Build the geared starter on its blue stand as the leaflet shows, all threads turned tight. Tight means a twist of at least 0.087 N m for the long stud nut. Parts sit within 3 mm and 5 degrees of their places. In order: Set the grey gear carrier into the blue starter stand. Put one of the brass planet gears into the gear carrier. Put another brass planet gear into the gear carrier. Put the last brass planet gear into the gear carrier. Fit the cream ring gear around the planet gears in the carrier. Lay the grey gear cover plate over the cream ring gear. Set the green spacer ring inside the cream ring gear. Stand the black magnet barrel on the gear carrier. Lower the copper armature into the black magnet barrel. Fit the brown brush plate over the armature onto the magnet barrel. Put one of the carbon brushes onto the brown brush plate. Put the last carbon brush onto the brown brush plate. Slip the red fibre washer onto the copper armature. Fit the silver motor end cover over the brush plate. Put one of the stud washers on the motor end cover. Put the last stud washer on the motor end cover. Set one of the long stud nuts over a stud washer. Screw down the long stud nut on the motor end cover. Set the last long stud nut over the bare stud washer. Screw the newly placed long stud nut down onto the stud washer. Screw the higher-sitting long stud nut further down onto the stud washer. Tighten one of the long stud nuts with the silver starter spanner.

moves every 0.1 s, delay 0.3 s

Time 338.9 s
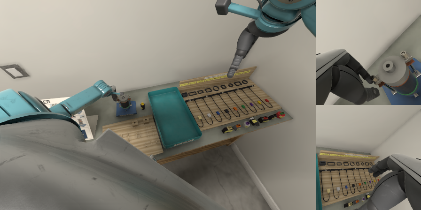C552 R557551330500600500555500584096t515488623i521606624m504606625e594535267 L429657387498600500520500402003t515467624i516441625m506457575e406589300

L491500496t501496499i500499500
L491500498t500496499
L491500501
L492500504t500496499
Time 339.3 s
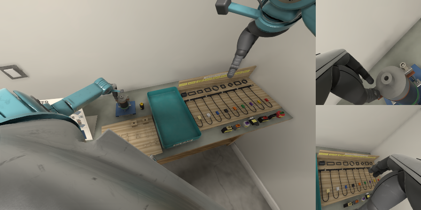C552 R557552330500600500555500584096t515488623i521606624m504606625e593535266 L429657391500600500519500402006t515469625i516440625m506457575e405588302

L493500502t500497499
L498500489
L503500476t500499500
L506500482t500501500
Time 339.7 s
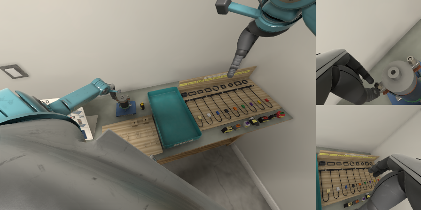C552 R557552330500600500555500584096t515488623i521606624m504606625e593535266 L426658391500600500519500402004t515467624i516439625m506457575e404587302

L507500497
L507500506t500502500
L507501506
L509500503t500501501
